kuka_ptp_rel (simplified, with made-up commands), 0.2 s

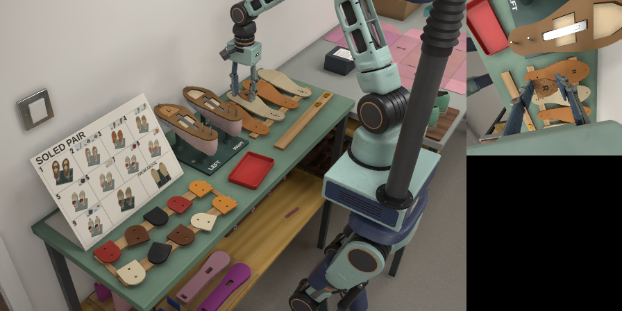R joints 18 30 13 98 -8 53 -95, 529 -76 157, -1 0 -100, 100 5 -1, 54. Torso joints 410. Base. Camera -279 1070 1006, 47 -63 -62, -80 -60 0

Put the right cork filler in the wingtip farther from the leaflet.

PTP_REL {A1 -4.05, A2 3.25, A3 0.33, A4 -9.18, A5 -0.16, A6 5.90, A7 4.31}
GRIP(49.6)
